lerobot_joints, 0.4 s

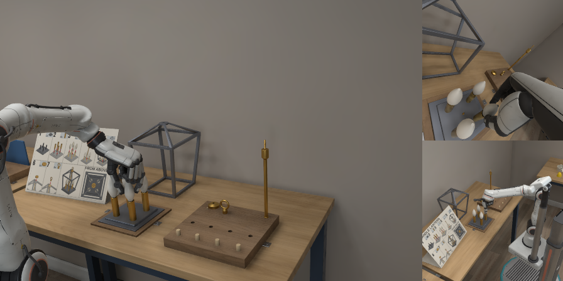R joints -31 -10 115 -61 81 64, 502 128 107, 0 1 -100, 73 -69 -1, 13, tips 20 42 176, 22 90 178, 9 64 89, -14 61 80, -31 60 72. Torso joints 377. Base. Camera -231 -965 680, 69 65 -31, 67 -74 -6
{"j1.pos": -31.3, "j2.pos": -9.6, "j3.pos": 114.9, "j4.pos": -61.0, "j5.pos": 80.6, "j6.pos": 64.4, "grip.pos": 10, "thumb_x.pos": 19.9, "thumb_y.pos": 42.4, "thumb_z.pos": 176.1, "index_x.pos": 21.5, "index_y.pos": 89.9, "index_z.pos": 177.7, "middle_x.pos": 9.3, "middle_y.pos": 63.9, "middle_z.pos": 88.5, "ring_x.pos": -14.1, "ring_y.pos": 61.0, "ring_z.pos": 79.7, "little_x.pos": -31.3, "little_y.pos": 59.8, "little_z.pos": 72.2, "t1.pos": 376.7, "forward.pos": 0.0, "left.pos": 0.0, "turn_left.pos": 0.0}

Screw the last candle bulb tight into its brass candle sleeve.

{"j1.pos": -32.7, "j2.pos": -3.7, "j3.pos": 109.0, "j4.pos": -64.9, "j5.pos": 93.9, "j6.pos": 72.1, "grip.pos": 0, "thumb_x.pos": 25.3, "thumb_y.pos": 67.9, "thumb_z.pos": 168.1, "index_x.pos": 25.8, "index_y.pos": 64.0, "index_z.pos": 168.8, "middle_x.pos": 9.3, "middle_y.pos": 64.0, "middle_z.pos": 88.5, "ring_x.pos": -14.3, "ring_y.pos": 60.9, "ring_z.pos": 79.6, "little_x.pos": -30.8, "little_y.pos": 59.8, "little_z.pos": 72.1, "t1.pos": 376.8, "forward.pos": 0.2, "left.pos": 0.1, "turn_left.pos": 0.0}
